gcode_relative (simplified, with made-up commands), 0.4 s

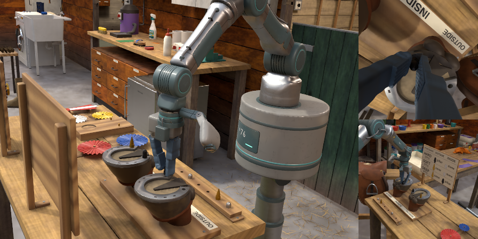R 622 308 137, -1 -1 -100, -51 86 0, 12. Base. Camera 1004 1180 622, -40 -85 -34, -91 40 5

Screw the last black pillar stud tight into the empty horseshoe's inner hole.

G91 G1 X5.7 Y0.2 Z-0.3 A0.2 B-0.3 C-50.3 S7.6
